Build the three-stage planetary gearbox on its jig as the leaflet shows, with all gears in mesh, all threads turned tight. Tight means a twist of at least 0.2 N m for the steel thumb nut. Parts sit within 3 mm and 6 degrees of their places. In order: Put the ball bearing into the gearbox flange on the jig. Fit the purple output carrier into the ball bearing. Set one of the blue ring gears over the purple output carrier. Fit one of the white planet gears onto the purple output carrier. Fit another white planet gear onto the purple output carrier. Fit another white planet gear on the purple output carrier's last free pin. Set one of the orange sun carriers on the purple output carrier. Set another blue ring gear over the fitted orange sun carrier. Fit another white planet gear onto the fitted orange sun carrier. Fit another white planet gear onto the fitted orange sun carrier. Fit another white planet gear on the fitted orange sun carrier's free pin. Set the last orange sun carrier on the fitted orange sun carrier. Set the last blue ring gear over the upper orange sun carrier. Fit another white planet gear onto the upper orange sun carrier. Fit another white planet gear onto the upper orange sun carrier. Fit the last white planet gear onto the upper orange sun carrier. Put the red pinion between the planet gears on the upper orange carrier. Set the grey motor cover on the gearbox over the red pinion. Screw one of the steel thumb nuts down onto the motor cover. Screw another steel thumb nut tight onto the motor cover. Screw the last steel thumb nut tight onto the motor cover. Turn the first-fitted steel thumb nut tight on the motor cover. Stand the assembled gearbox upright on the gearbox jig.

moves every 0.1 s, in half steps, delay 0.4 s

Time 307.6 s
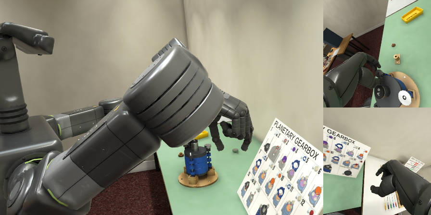C515 R533570422500600500595500468022t515522624i515572626m506544574r490540566l478539559e503524351 L512623574500600500567500426027t514474624i524432626m506433625r490460565l478461558e452574538

L497498500500502500500t500496500i499507499m500504500
L499498499500504500500
L497498500500506500500t500501500m501504500
L496498499500508500500i500499500m501504500
L496498499500514500500m500505500
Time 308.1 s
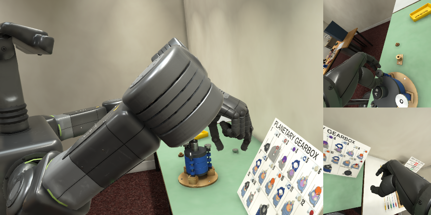C515 R532570422500600500595500468022t515522624i515572626m506544574r490540566l478539559e503524351 L512623574500600500572500431027t515474624i524432626m506433625r490460565l479461559e454574536

L499498499500520500500t500498500i500501500m499500500
L499498499500538500500t500493499i500503499m500500499r500500499l500500499e464494535
L499498499500562500500t500488498i499505499m500502499r500500497l500500497
L497498500500582500500t499488497i499505499m500505498l501500497
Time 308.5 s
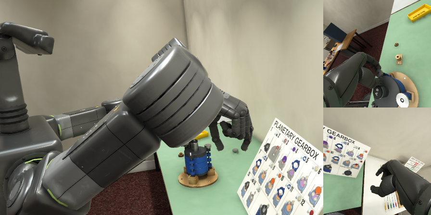C515 R533570422500600500595500468022t515522624i515572626m506544574r490540566l478539559e503524351 L512623574500600500570500428022t515474624i524437625m507437625r490460566l479461560e453574537

L497498500500596500500t499490497r500500497
L497498500500604500500t499489497i499506498m500506497r500500497l501499498e408492556
L497498500500606500500l501500498
L497498500499606499500m500506498r500500497l500500498
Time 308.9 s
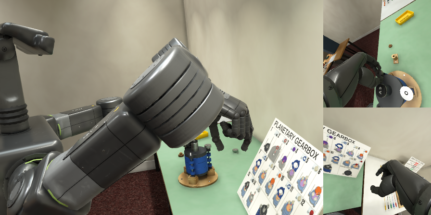C515 R533570422500600500595500468022t515522624i515572626m506544574r490540566l478539559e503524351 L512623574500600500549500413020t516472624i524437625m506437625r490460565l479461559e446573544

L497498500499606499500t498489497r500500497l500500498
L497498500500604500500e427500524
L499498499500604500500r500499497l500499498
L499498501499598499500
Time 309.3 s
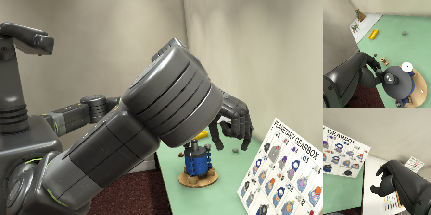C515 R532570422500600500595500468022t515522624i515572626m506544574r490540566l478539559e503524351 L512623574500600500490500400019t516472624i523438625m506438625r490460562l479460556e428572555

L499498501499590499500
L499498501500586497500r499499499l500499499
L499498501500584497500
L499496501499574499500
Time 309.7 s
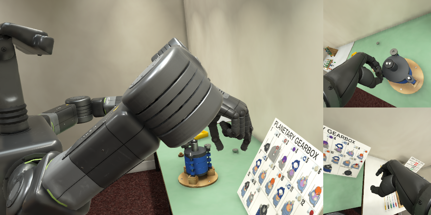C515 R532570422500600500595500468022t515522624i515572626m506544574r490540566l478539559e503524351 L512624573499600500420499440019t516472624i523438625m506437625r490460558l479460553e414572561

L500496500499546499500r500499499l500499499
hold
hold
L499496501500500500500
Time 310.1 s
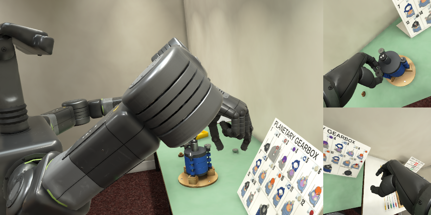C515 R532570422500600500595500468022t515522624i515572626m506544574r490540566l478539559e503524351 L512624573500600501400500497019t515472624i523438625m506438625r490458557l478459552e412575561

hold
Lt499490498r500499500
L499498499500490500500t499495499i500503499m500503499
L499498499500476500500t500500499i500499500m500499500r500501500e490488504
